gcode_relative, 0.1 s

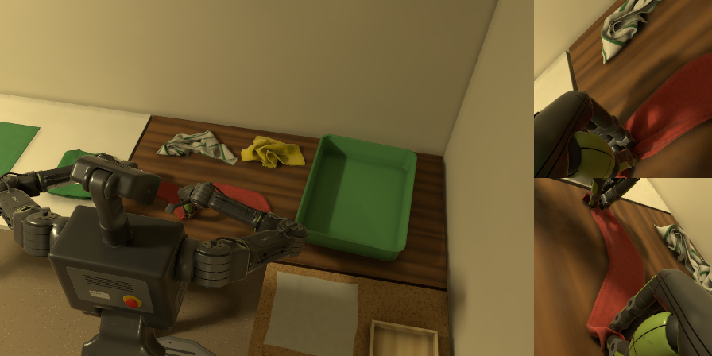R 437 -13 795, 5 5 -100, 76 65 7, 0, tips 15 31 123, 20 45 124, 4 45 124, -12 47 122, -27 49 110. L 507 208 796, 0 0 -100, -100 6 0, 0, tips 14 -39 125, 22 -51 126, 4 -50 125, -12 -47 122, -27 -48 110. Base. Camera -714 -482 2248, 68 12 -72, 19 -98 2

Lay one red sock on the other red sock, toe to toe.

T1 M100 (index) 0.1 -1.0 -0.7
